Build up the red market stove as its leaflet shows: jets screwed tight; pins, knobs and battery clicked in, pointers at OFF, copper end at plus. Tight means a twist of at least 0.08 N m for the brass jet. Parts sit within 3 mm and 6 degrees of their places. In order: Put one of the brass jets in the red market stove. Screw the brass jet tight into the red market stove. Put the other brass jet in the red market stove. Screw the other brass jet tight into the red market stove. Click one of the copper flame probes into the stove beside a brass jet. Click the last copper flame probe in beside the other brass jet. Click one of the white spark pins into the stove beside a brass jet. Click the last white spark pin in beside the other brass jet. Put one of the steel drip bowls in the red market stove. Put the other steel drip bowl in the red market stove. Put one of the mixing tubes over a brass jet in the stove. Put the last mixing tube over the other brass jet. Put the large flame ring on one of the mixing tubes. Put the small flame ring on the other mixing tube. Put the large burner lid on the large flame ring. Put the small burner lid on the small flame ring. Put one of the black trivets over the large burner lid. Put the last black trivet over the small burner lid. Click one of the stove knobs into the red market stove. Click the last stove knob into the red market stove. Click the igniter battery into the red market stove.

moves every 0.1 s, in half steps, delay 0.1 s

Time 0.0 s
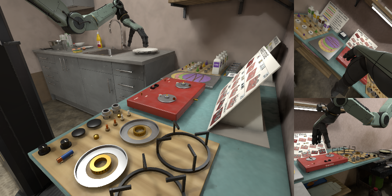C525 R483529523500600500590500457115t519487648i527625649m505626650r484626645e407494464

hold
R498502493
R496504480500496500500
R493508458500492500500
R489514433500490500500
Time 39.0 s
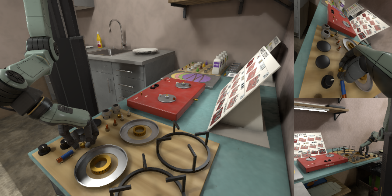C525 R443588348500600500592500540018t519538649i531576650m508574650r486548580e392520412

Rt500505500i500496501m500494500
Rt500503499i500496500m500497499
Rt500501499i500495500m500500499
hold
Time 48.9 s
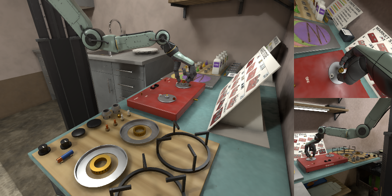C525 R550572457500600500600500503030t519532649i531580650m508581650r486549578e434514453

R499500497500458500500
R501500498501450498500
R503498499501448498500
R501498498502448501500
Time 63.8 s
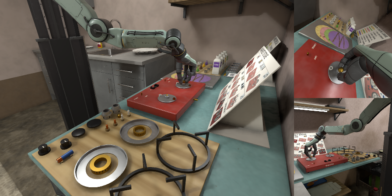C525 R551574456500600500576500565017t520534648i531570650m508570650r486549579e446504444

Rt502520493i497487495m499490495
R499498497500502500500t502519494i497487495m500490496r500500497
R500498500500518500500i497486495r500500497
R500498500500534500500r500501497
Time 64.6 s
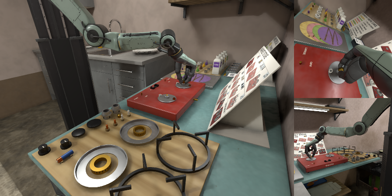C525 R550574456499600500593500537008t520541647i531568650m507567649r486550571e439510448

R500500500498550499500r500501497
R500500500498550499500
R500500500498550499500
R500500500500552500500
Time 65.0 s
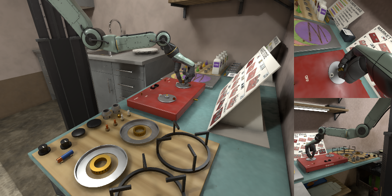C525 R550574456500600500600501499007t520541647i531568650m507567649r486551568e434513453

R500500500500552500500
R501500503498552499500
R501500503498554499500
R502500501500556500500
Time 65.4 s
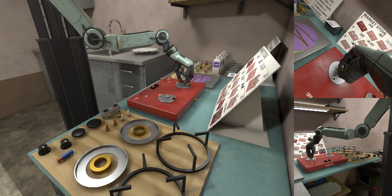C525 R550574456500600500592500460007t519540647i531568650m507566649r486551567e435513458

R502500501500558500500
R502500501500560500500t503520493i497487495r500501500
R502500501500562500500
R504500501499560502500
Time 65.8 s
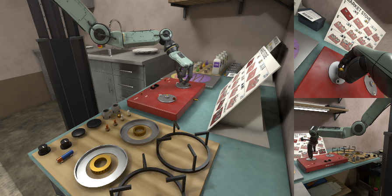C525 R550574456500600501566500425007t519540647i531568650m507566649r486551567e442507463

R504500501499552502500
R504500501499542502500
R502498501500526500500
R502498501500510500500
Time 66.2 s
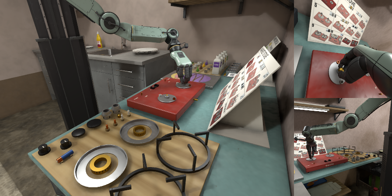C525 R550574456500600500532500405007t519540647i530567650m507566648r486552567e455494468

hold
hold
Rt503514496i499492497m500495498
Rt501503499i500498499m500499499
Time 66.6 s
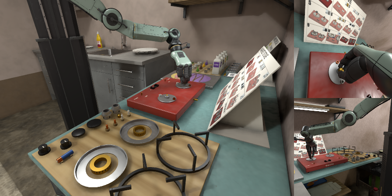C525 R550574456500600499527499404008t519539648i531568650m507567649r486552567e457492469

Rt500499500i500501500m500501500
hold
Rt500499500i499501500m500501500
Rm500501500
Rt500497500i500504500m500504500
Rt501492500i500511500m500511500r500498504
Ri500510500m501513500r500497507
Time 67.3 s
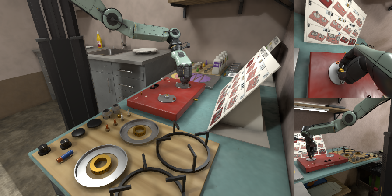C525 R551573456500600500528500404016t518536648i530571650m507571649r486552567e457492469

Rt501496501m501509501r500497508
Rt500500501m501502501r500499507
Rt500502501r500500505
R500502500500496500500t500502500r500500504
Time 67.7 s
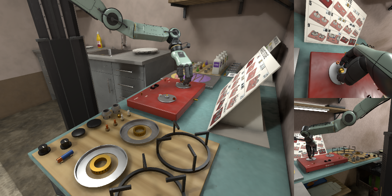C525 R551574456500600500528500404031t519530649i530580650m508581650r486549576e457492469

R500502500500480500500t500502500
R498500499500466500500
R496498499500452500500
R498498499500442500500
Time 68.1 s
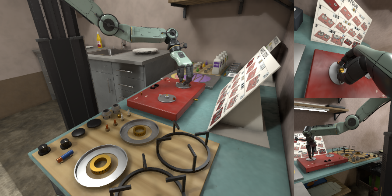C525 R551574456500600500545500411028t519532649i530580650m508580650r486549580e452498467

R498502499500438500500
R500502500501438498500
R500500500503438499500
R498500499503440499500
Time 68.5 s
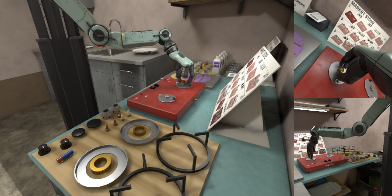C525 R551574456500600499581500441028t519533649i530580650m508580650r486549580e439510462

R498500499501444498500
R499500497500446500500
R501500498502446501500
R500502500503448499500
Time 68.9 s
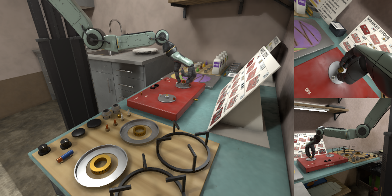C525 R550573456500600499598500480028t519533649i530580650m508580650r486549580e434514456

R500500500503448499500
R501500498502448501500
R501500498502448501500
R500500500502446501500
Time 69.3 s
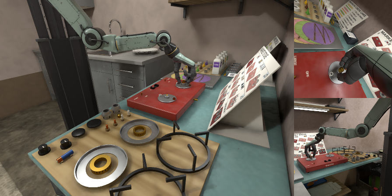C525 R550574456500600499598500520028t519533649i530580650m508580650r486549580e435513451

R501500498502444501500
R501500498502444501500
R498500499501442503500
R498498499501442503500
